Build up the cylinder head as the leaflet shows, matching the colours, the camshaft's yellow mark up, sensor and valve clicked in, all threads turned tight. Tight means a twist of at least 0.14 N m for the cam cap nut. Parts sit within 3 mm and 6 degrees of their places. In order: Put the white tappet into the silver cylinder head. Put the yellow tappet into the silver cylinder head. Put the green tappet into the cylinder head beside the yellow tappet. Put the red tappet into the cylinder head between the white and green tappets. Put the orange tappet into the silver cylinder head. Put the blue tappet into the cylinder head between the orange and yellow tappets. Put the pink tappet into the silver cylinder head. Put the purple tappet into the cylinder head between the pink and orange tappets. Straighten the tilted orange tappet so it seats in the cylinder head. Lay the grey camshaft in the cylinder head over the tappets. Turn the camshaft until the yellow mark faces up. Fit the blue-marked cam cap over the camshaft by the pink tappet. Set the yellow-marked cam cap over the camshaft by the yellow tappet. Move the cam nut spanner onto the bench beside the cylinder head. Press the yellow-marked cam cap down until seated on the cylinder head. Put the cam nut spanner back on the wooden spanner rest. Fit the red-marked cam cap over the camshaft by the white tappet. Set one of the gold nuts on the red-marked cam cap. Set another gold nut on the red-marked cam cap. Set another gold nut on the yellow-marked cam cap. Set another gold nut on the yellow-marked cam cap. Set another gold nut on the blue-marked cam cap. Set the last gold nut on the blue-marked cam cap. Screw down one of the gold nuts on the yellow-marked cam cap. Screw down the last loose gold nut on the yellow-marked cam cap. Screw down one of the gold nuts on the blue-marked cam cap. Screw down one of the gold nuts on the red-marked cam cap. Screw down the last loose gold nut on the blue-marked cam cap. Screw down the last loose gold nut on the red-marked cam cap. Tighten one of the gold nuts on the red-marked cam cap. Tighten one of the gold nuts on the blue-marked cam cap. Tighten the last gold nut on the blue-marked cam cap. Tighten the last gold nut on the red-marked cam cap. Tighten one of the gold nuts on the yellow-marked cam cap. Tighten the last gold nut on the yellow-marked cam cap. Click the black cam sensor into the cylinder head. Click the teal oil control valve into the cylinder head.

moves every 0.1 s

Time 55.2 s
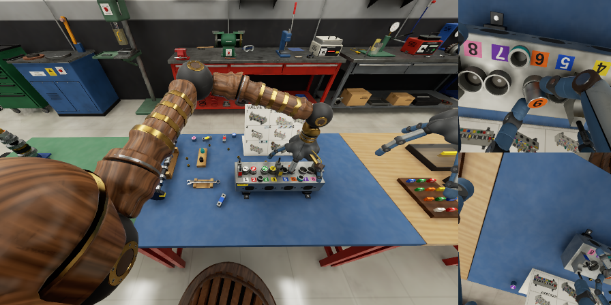C546 R660597338500600500406500535195t500390679i646500657m500609679r354500657e668543235 L575641365499600500441500419028t500523678i616500677m498476679r384500676e473545372 E520546

L499490498t500502500m500498499
L498482499t500503500m500498499
L497473502t500506501i513500494m501495500r488500494e499489498
L495465506i517500491m501495500r483500491e496483497
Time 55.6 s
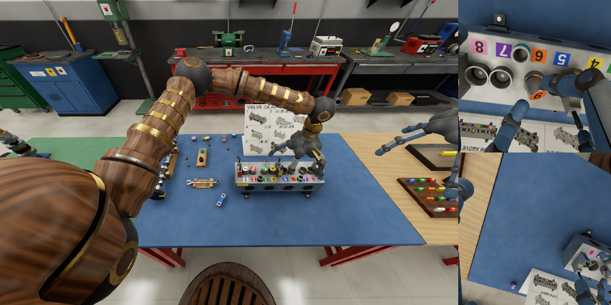C546 R660597338500600500406500535195t500390679i646500657m500609679r354500657e668543235 L574634365500600500441500419034t500527678i618500676m498473678r382500676e472542372 E520546

L488457514500502500500t500504500i517500490r483500490e488481498
L480455524500505500500t500502500i516500489m501498500r484500489e480483499
L471459533500512500500i514500490r487500490e472487501
L466465539500520499500i510500492r490500492e468492502
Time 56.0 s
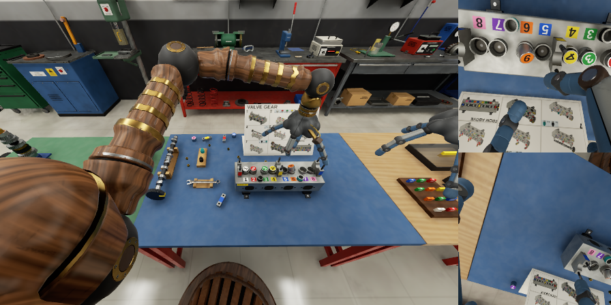C546 R660597338500600500406500535195t500390679i646500657m500609679r354500657e668543235 L567616375500600501434501425042t500531679i641500662m500469678r360500663e462533371 E520546

L463471544500526499500r494500495e466499503
L461477546501530499500i503500498e467509505
L460484546502532499500i504500496e467524508
L460489546502533499500i503500497e471533509
